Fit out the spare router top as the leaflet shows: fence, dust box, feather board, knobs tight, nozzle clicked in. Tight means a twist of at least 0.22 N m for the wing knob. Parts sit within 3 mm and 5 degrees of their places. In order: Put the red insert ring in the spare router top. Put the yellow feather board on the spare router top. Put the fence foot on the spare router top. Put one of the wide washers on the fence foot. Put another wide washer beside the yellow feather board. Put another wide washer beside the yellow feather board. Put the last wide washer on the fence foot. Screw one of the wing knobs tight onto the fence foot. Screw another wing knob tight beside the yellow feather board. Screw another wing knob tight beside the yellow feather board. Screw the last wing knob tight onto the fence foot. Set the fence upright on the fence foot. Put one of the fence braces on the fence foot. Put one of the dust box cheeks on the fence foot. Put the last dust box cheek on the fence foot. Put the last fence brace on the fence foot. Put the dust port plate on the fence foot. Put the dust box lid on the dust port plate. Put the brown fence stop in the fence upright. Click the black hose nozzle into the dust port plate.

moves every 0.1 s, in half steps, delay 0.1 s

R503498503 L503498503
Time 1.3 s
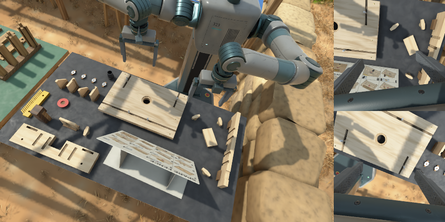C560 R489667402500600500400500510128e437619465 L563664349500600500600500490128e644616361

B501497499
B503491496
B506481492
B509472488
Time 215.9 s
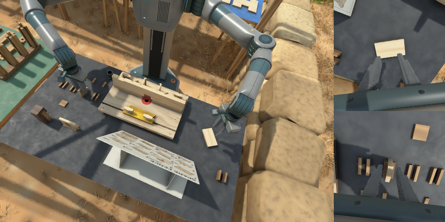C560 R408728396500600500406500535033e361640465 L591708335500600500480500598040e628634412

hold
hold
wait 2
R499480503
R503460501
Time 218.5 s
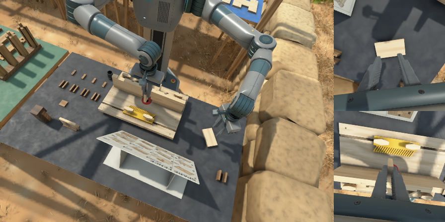C560 R502687371500600500407500536011e433617421 L591708335500600500480500598040e628634412

R617474583
R598496574
R564522552
R533538529
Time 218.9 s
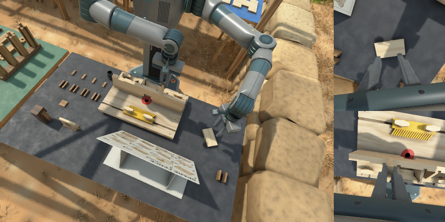C560 R522682383499600500406500535011e445613420 L591708335500600500480500598040e628634412

R510536513
hold
hold
hold
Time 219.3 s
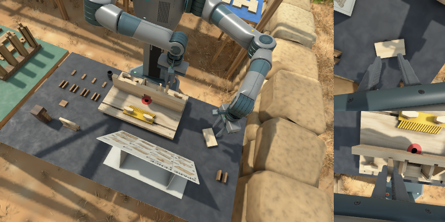C560 R526687386500600500406500535011e448616419 L591708335500600500480500598040e628634412

hold
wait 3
R497498503
R495498504
hold
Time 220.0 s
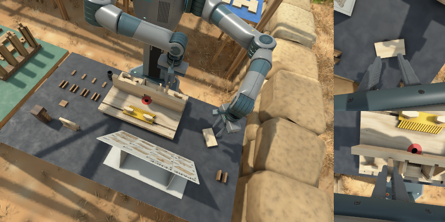C560 R526688386500600500406500535011e448616419 L591708335500600500480500598040e628634412

hold
hold
hold
R499504503
R499508503
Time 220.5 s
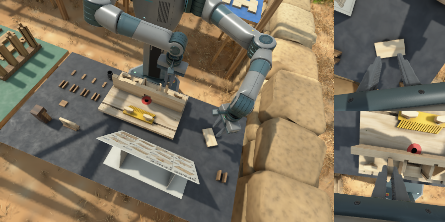C560 R526688386500600500406500535011e447616419 L591708335500600500480500598040e628634412

R500514504
R499514503
R499516503
R499514503
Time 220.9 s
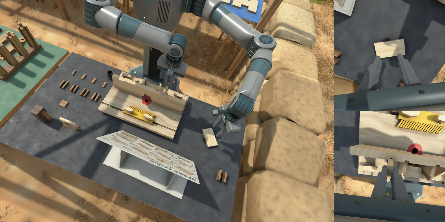C560 R526690386500600500406500535011e447617419 L591708335500600500480500598040e628634412

R499510503
hold
hold
hold
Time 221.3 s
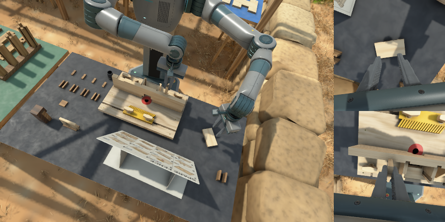C560 R526692386500600500406500535011e447618419 L591708335500600500480500598040e628634412

R497520503
R497540503e506520495
R496558502
R498562501
R498564501
